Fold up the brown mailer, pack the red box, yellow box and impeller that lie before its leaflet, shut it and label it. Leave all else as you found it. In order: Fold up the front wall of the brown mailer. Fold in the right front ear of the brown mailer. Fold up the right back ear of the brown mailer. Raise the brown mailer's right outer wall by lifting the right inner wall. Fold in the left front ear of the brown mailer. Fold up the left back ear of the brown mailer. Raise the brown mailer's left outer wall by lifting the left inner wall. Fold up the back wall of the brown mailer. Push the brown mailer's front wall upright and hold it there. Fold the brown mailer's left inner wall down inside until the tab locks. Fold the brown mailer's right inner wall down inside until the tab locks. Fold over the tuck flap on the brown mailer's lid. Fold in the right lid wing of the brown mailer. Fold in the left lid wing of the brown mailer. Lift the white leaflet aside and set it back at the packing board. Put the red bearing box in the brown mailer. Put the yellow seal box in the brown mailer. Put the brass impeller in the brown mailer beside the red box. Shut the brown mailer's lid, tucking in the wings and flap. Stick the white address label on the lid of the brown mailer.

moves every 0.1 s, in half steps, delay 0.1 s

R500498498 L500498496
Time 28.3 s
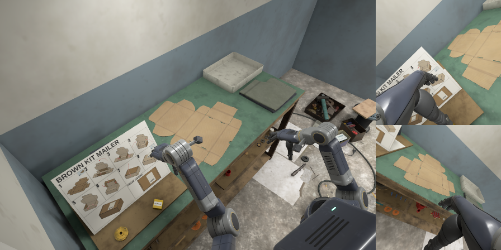C549 R602714400500600500440500580096t515488623i521606624m504606625r487607622l472604602e658717342 L478702374500600500560500420096t515512623i521394624m504394625r487393622l472396602e529705313

R500494498 L500494496
R498482496e500484500 L500482498e500482500
R498466496e498468500 L498466498e500466500
R500452496e500456502 L498452496e498456500
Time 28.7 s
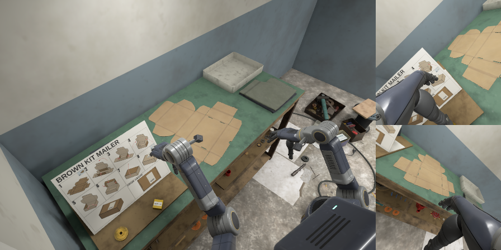C549 R602710400500600500440500580096t515488623i521606624m504606625r487607622l472604602e658713342 L478697375500600500560500420096t515512623i521394624m504394625r487393622l472396602e529701314

R500446496e500452506 L500448494e498452502
R500450498e500454504 L500452496e498454502
R500456498e500458502 L500456498e498456500
R500458498e500460500 L498458498e498458500
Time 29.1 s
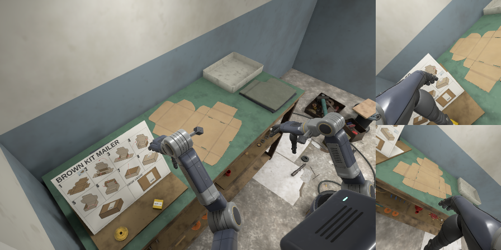C549 R602699400500600500440500580096t515488623i521606624m504606625r487607622l472604602e658703343 L478687374500600500560500420096t515512623i521394624m504394625r487393622l472396602e529691314

R500458496e500460500 L498458496e500458500
R498458496e500460500 L500460496e500460500
R498464496e498464498 L500466496e500464498
R500478498e498478494 L500478496e502476496
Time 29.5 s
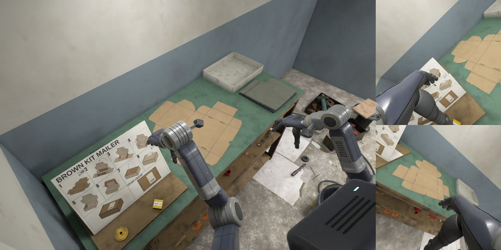C549 R602691400500600500440500580096t515488623i521606624m504606625r487607622l472604602e658694343 L478678374500600500560500420096t515512623i521394624m504394625r487393622l472396602e529682314

hold
L500500498
hold
hold
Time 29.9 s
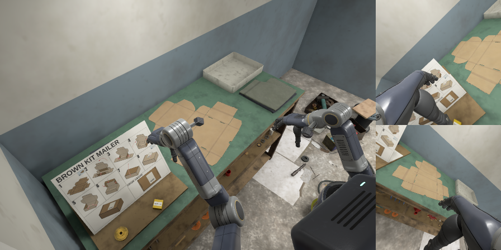C549 R602690400500600500440500580096t515488623i521606624m504606625r487607622l472604602e658693342 L478678375500600500560500420096t515512623i521394624m504394625r487393622l472396602e529681313

hold
Rm500499500
Ri498500500m500485500r500492501l500499501
R498498496i496500500m500453485r500462496l502480507
Ri495500500m501445465r502437471l505448498
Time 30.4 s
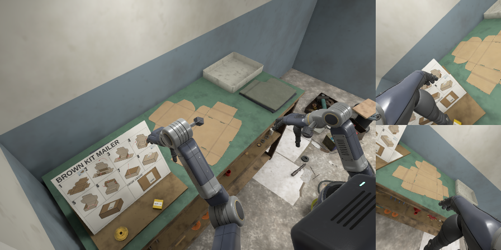C549 R602690400500600500440500580093t515488623i519606624m504587624r487594623l472600605e658693342 L478678374500600500560500420096t515512623i521394624m504394625r487393622l472396602e529681313

Rm502457453r502446450l507437471
Ri498500500m502481463r502472451l505457452
Rr501495472l502486460
Rl500500482
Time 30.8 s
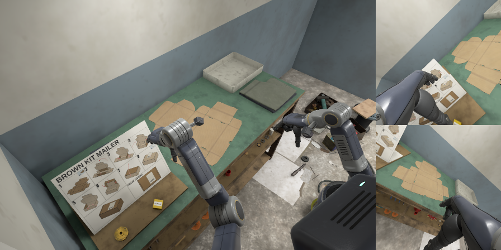C549 R602690400500600500440500580072t515488623i516605624m506544576r490540570l478538565e658693342 L478678374500600500560500420096t515512623i521394624m504394625r487393622l472396602e529681313

Rr500501497
Rr500500498l501500498 B500499500
B501495502
B503489504
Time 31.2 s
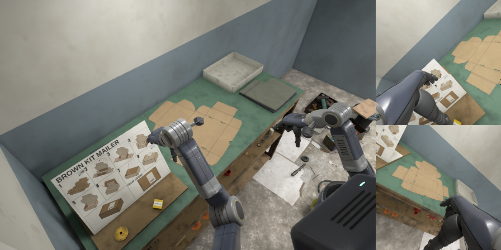C549 R602690400500600500440500580072t515488623i516605624m506543574r490540566l479539560e658693343 L478678374500600500560500420096t515512623i521394624m504394625r487393622l472396602e530681314

B505483505
B506478507
B507473509
B509468510
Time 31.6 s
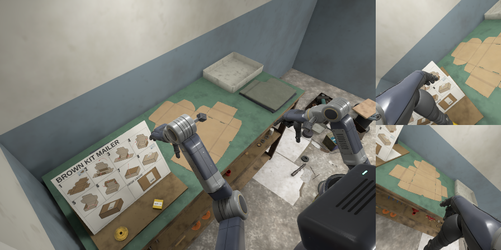C549 R605690408500600500438500579072t515488623i516605624m506543574r490540566l479539560e662693352 L482678380500600500562500421096t515512623i521394624m504394625r487393622l472396602e534681321

B510463512
B511459514
B512455515
B514451515
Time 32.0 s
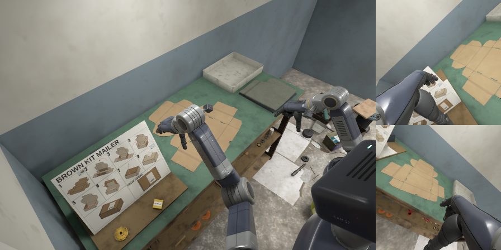C549 R610690424500600500435500576072t515488623i516605624m506543574r490540566l479539560e669693370 L488678391500600500565500424096t515512623i521394624m504394625r487393622l472396602e543681334

B515448517
B515445518
B515442519
B516440519
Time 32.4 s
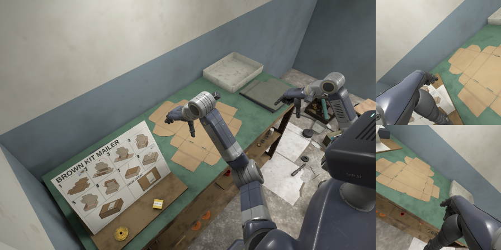C549 R616690446500600500431500573072t515488623i516605624m506543574r490540566l479539560e678693395 L496678406500600500569500428096t515512623i521394624m504394625r487393622l472396602e554681352

B517439520
B518438520
B518438520
B517438520
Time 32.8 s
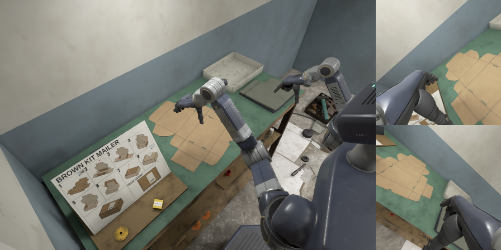C549 R622690471500600500427500568072t515488623i516605624m506543574r490540566l479539560e687693424 L504678424500600500573500432096t515512623i521394624m504394625r487393622l472396602e565681373

R500498496 B517438520
B517439520
B517441520
B516443519
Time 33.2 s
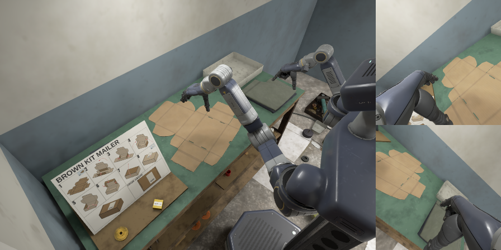C549 R626690496500600500423500564072t515488623i516605624m506543574r490540566l479539560e693693453 L511678442500600500577500437096t515512623i521394624m504394625r487393622l472396602e575681395

B515445518
B514448517
B513452516
B512455514
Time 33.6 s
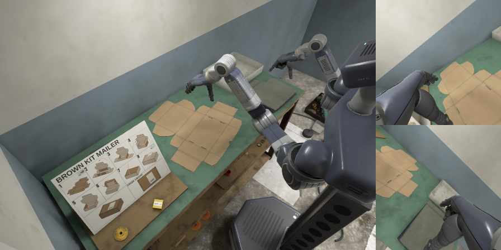C549 R627690517500600499420500559072t515488623i516605624m506543574r490540566l479539560e697693478 L516678458500600500581500441096t515512623i521394624m504394625r487393622l472396602e582681414

B511459513
B510464512
B509469510
B507474508
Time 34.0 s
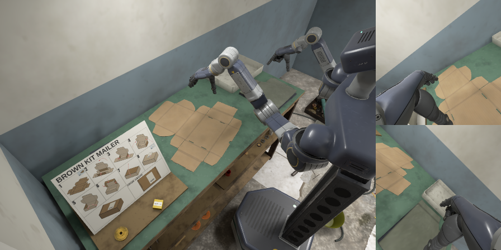C549 R628690533500600499418500557072t515488623i516605624m506543574r490540566l479539560e699693496 L519678469500600500583500444096t515512623i521394624m504394625r487393622l472396602e586681427

B505479507
B504484505
B503490503
B501496502
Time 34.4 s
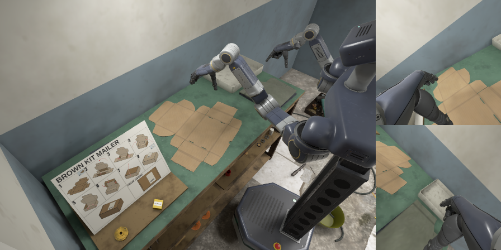C549 R628690540500600500417500555072t515488623i516605624m506543574r490540566l479539560e700693504 L520678474500600500584500445096t515512623i521394624m504394625r487393622l472396602e588681434

hold
hold
hold
hold
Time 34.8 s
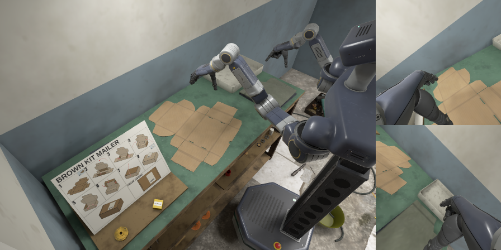C549 R628690539500600500416500555072t515488623i516605624m506543574r490540566l479539560e700693504 L520678473500600500584500445096t515512623i521394624m504394625r487393622l472396602e588681433

hold
hold
hold
hold
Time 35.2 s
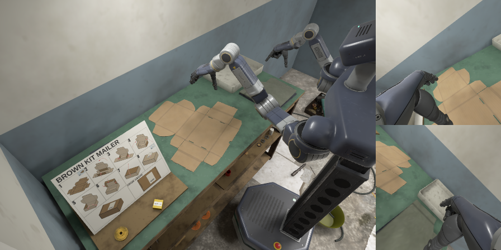C549 R628690540500600500417500555072t515488623i516605624m506543574r490540566l479539560e700693504 L520678474500600500584500445096t515512623i521394624m504394625r487393622l472396602e589681434

R475516465t500506502i499494502 L496480500498514506500t500499500i500501500r500504500l500502501
R448534436t500512501i499489501 L490466506494528512500t500490503i500505502m500503501
R439540424502498502500i500488501 L478472499493532514500t500497501i500502501m500503500
R441540420t500511499i500489497e476532493 L466486491493532514500m500503500
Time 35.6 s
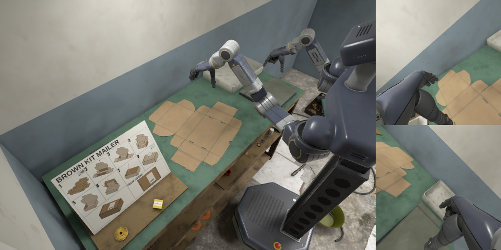C549 R619696529500600500416500555056t515498625i515594626m506543574r490540566l479539560e696699503 L517673474493600497573503432095t515506625i521397625m504396626r488397622l472398603e585678434

R443540418502498502500t500509495i500489489e474528495 L459494484493532514500
R445540420502498502500t500511489i501487483e468526499 L457498482493532514500
R445540422500496502500t501512484i501490486e464526501 L457502482493530514500
R443540422500496502500t500506489i500497492e458524502 L457504482493530514500
